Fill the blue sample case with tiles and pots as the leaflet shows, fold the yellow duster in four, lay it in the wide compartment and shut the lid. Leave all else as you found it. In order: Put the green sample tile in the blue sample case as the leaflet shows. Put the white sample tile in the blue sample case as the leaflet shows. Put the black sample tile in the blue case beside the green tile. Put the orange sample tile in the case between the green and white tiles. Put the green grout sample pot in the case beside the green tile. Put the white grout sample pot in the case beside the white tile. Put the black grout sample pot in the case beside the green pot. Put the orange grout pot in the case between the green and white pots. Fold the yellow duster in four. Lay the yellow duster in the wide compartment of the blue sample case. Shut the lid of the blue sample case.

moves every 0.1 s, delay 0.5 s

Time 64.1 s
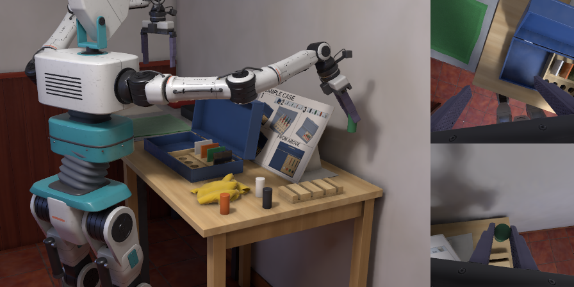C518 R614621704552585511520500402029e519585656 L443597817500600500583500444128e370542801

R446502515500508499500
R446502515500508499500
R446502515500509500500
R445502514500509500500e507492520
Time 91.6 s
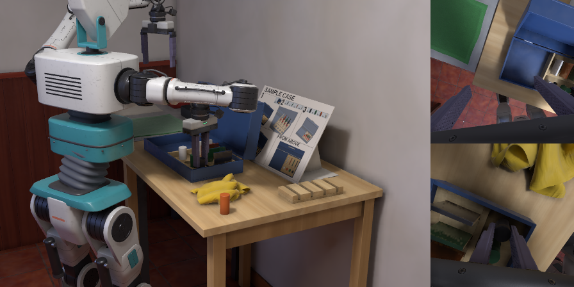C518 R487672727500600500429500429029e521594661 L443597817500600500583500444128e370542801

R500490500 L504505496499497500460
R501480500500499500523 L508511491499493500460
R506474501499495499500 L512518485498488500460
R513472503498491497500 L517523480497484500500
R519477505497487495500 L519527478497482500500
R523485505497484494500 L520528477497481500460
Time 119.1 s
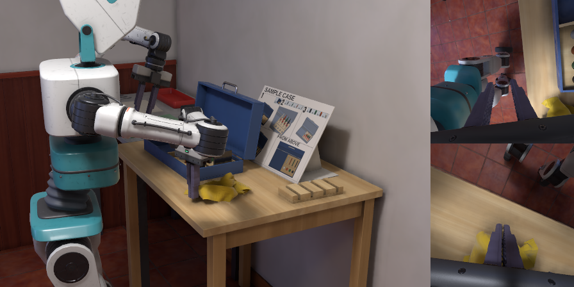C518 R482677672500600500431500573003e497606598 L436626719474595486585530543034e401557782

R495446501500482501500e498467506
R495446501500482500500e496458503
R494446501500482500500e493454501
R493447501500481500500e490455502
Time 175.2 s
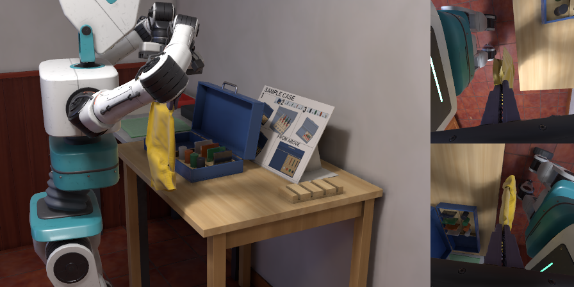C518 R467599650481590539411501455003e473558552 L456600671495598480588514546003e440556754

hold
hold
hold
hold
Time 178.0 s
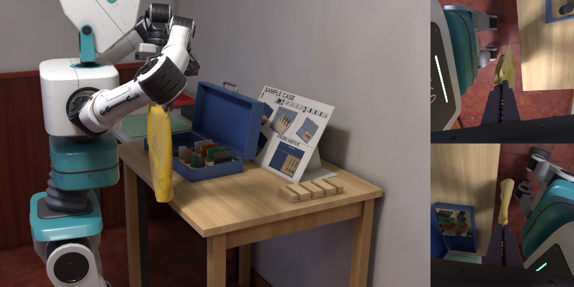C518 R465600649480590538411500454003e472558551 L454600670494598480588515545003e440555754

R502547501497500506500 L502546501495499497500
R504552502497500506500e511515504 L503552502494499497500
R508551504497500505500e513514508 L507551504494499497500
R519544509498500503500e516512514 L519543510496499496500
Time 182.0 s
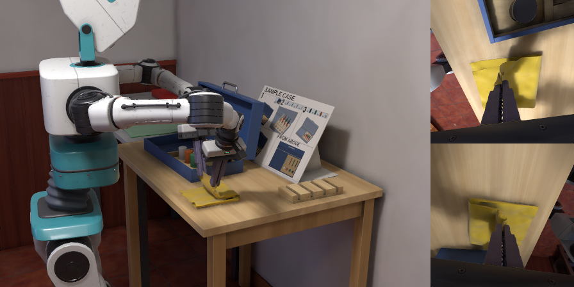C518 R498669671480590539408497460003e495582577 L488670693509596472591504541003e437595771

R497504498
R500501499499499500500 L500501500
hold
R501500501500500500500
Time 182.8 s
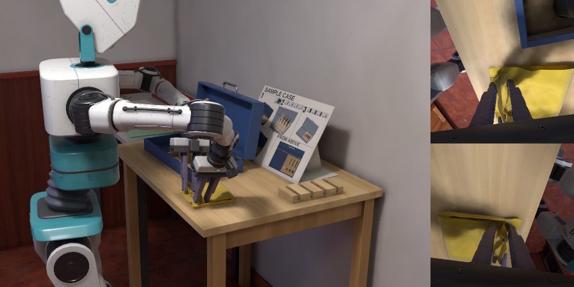C518 R488680666470589534410485460026e495588576 L478680688499594467590515540026e436602770

R487495494500500500522 L487495494500500500522
R487485494 L488485495
R494475497 L495476498
R512473504499499498500 L511474506501500499500
R530478511498498495500 L526478514501499497500
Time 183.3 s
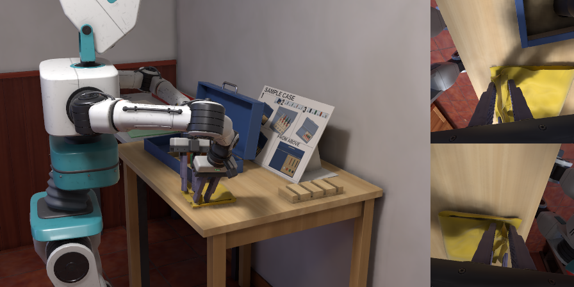C518 R488680667470589534409485460026e495588577 L478680688499594467590515540026e437602770

R543490515497497493500 L538489520502498495500
R549500517497497492500e508498530 L543500523503497495500
R549505517497497492500e507498532 L545504523503497494500
R547505515497497492500 L542504522502498494500
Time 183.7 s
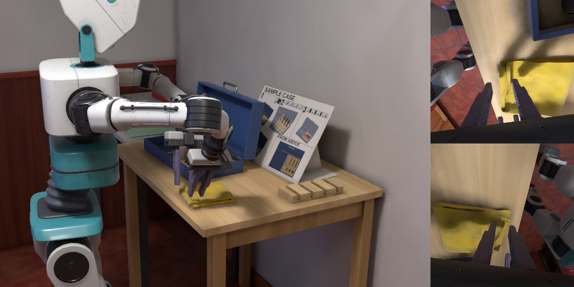C518 R484672665471589534409486460034e493584573 L475673686499595468591514540048e436599771

R537504512498498493500 L532503517502498495500
R525502509499499495500 L522502511
R512501504 L511501505501499498500
R504501501
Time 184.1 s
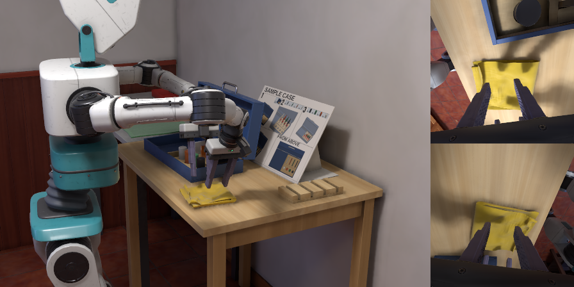C518 R503669671479593530410493457048e496581582 L491669695507595471590507543048e437596771

R501501500500500499500
R500500500
R499500500500501500496 L500501500500501500496
R496502499500503500500 L501502499500503500500
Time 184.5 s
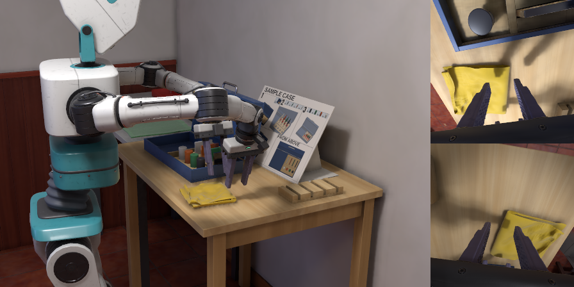C518 R517670676486595526411499454048e498582592 L504670702512596473589501546048e439597769

R493504499500506501500 L501504498500506501500
R489508499499511501500 L500509496499510502500
R486514499499513502500 L500514496499513502500
R490521500500508501500 L500520497500509501500
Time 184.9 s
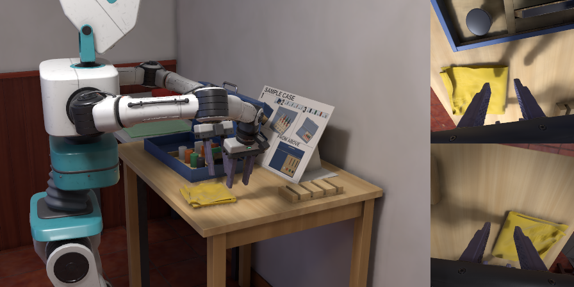C518 R517670676486595526411500454048e498582593 L504670702513595474589500546048e439597769

R496524500500503501500 L500524499500503500500
R498520500 L500520500
R499513500500500500484 L499513500500500500484
R497506499 L496506499e499500501
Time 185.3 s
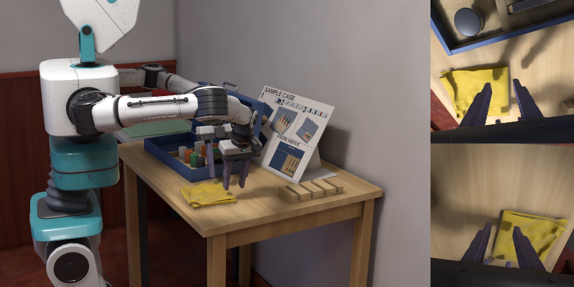C518 R514673676489596527406499466044e497582592 L504673700508595471594502535044e440599767

R493503497500500500468 L492504498500500500468e498498503
R491503497 L491504498
R493503497 L493505499
R496503497499500500493 L494505499501500500494
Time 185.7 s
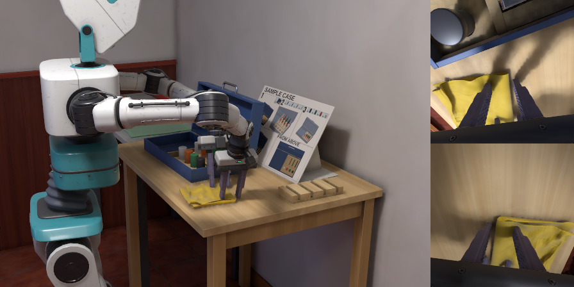C518 R512682676489595527405497470044e498585592 L504682700506595471595503530044e441603765

R497503498499500500493 L495505500501500501494
L498505501500500501500
hold
hold
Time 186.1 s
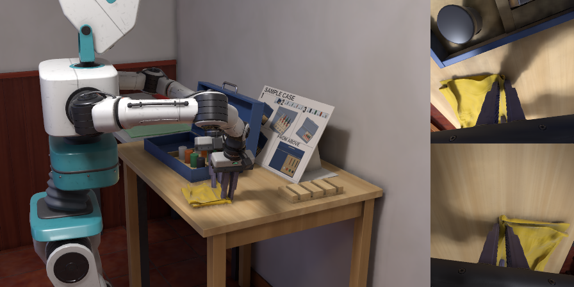C518 R509682675489595528404498471013e498585591 L502682699507595470596502529012e441603766

L498505501501500501490
hold
hold
hold
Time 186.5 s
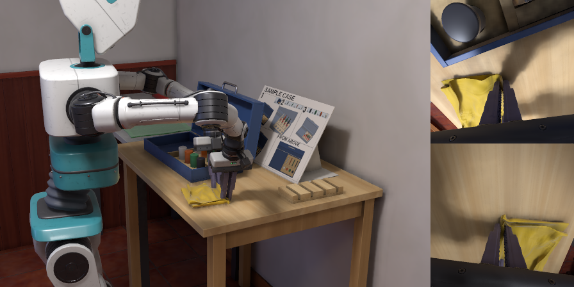C518 R508682675490595528404498471009e498585591 L501682698507595470596502529005e440603766

hold
R496495497 L496496500
R493485495500500500500 L493486498500500500500
R491472495e496479490 L491472496500500499500
R489461495500500499500 L489462494501500499500
R489458495 L489458495
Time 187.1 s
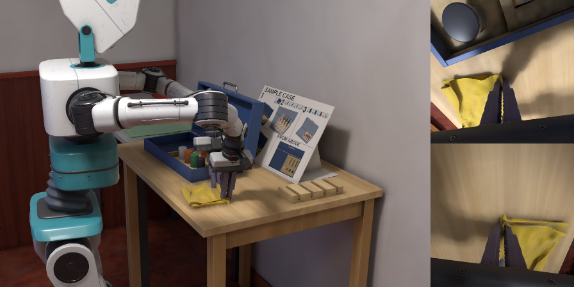C518 R508682675490595528404498471009e498585591 L501682698507595471596502529005e440603766

R491457496500500499500 L491457495500500499500
R493454497 L494454496
R495450499 L495450499
R494449502e491476495 L494449502
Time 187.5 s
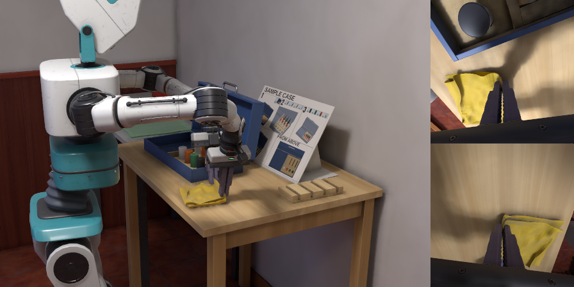C518 R506675674490595528404498471004e497580588 L498676697507595471596502529004e439600768

R490451506e491475500 L492450506500501501500
R481456514500501500500 L484456514500502501500
R473462521500503500500 L475463521500503500500
R466470527500503500500 L468470526499503500500
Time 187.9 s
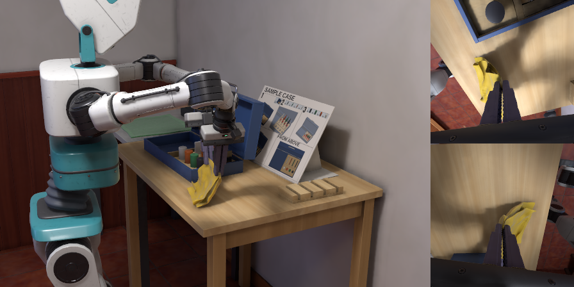C518 R502656672492596528404500471004e493569582 L495656696509595472596499530004e438591770

R463475529501503501500 L466474529499503501500e465492522
R464477529501503501500 L466477529500504501500e464492520
R466479526501503501500 L468479527500504501500
R473484520 L475484521500503501500
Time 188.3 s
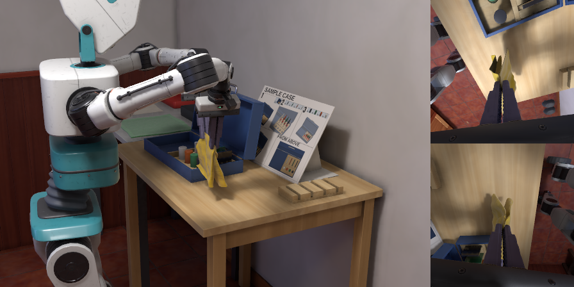C518 R497635675492596529404500472004e489559582 L490635699508596472596500528004e434581773

R481489514500501500500 L483490515
R491494507500501500500e494492507 L492495507
Re497496502
R501500500
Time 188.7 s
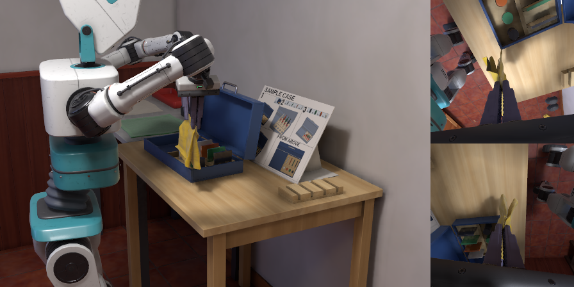C518 R482623687493595529403500477004e486550592 L476623711508595470597499524004e419577782

hold
hold
hold
B500500503
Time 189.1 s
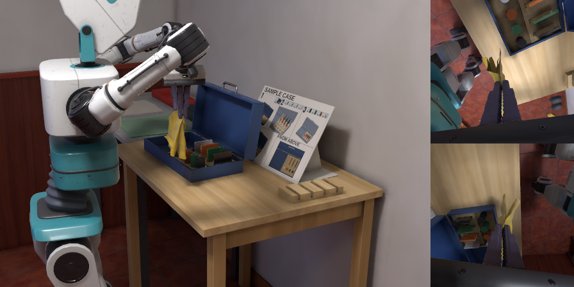C518 R473618693494595529402500479004e483545599 L468618717507595470598500521004e411577786

B499500514
B498500531
R499500501 L499500502 B497500548
B496500559
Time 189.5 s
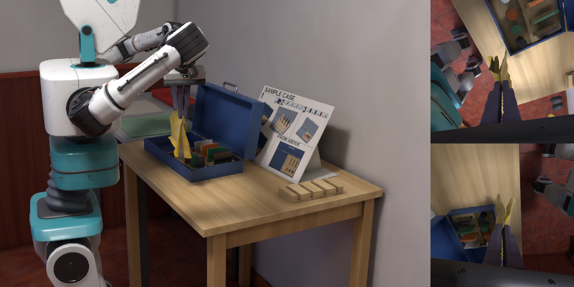C518 R473618693494595530402500479004e483545598 L468618717506595470598500521004e411577786

R499500501 L499500501 B495500562
B495500559
B496500551
B498499537
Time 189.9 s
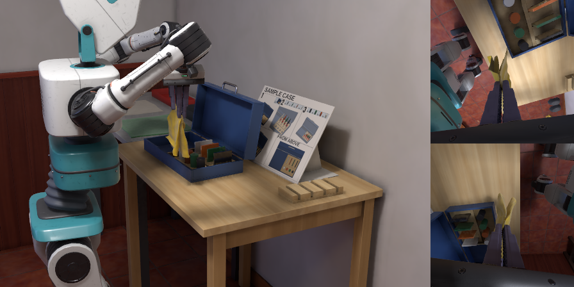C518 R471618696492595530403500475004e485545602 L465618720507595471597500526004e405577786

B499499518
B505500511
R502500499 L501500499 B517501521
B531501539
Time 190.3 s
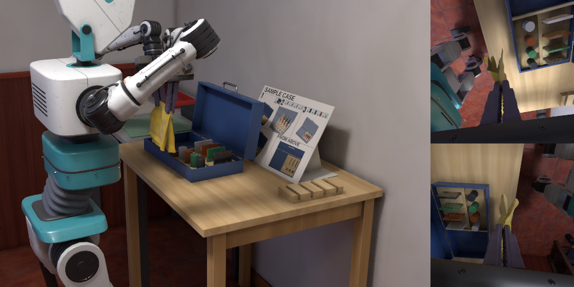C518 R460618710487595527409500458004e491545620 L449618732513595472591500543004e378577786

R501502503 L502502503499500500500 B541502552
L501501502 B543502555
R499500501 B537502548
B525501533
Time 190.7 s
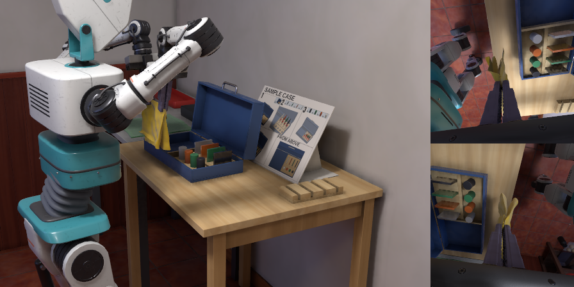C518 R455617715485595527413500451004e493545628 L443618736515595473587500549004e368577785

R499499498 B510500514
R500499497 L500499497
R500499497501500500500 L500499497
hold
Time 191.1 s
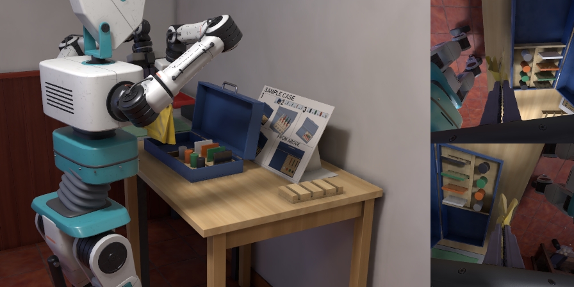C518 R458618734482595524421500439004e508545652 L443618754519595475579500561004e362577791

hold
hold
hold
hold
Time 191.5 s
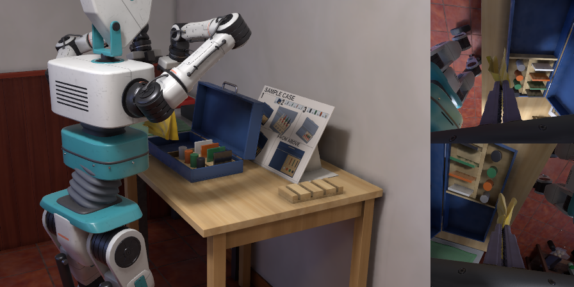C518 R459618742480595523424500435004e513545664 L442618761520595476576500565004e359577793

hold
hold
hold
hold
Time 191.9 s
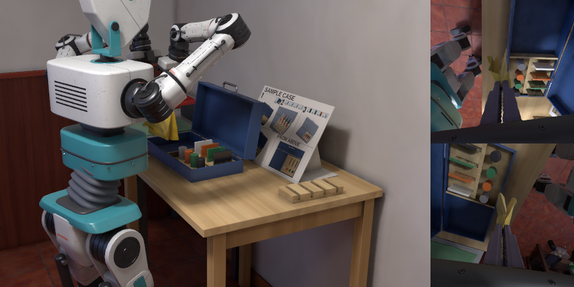C518 R458618741480595523424500435004e513545663 L442618760520595476576500565004e359577793

hold
hold
hold
hold
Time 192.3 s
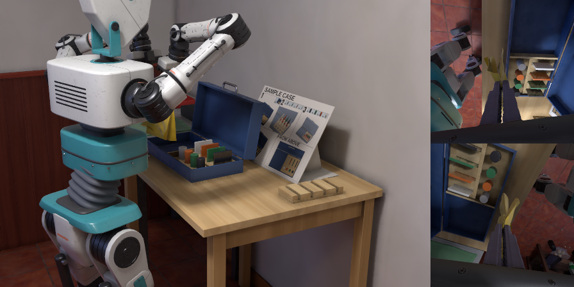C518 R459618742480595523424500435004e513545663 L442618760520595477576500565004e359577793

hold
hold
hold
hold
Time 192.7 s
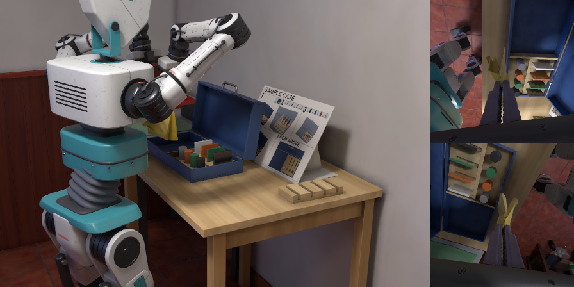C518 R459618741480595523424500435004e513545663 L442618760520595477576500565004e359577793

hold
hold
hold
hold
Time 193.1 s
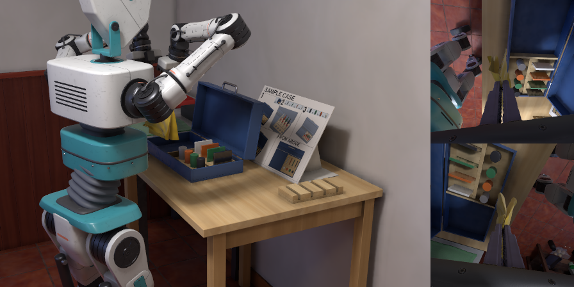C518 R459618741480595523424500435004e513545663 L442618760520595477576500565004e359577793

hold
hold
hold
hold
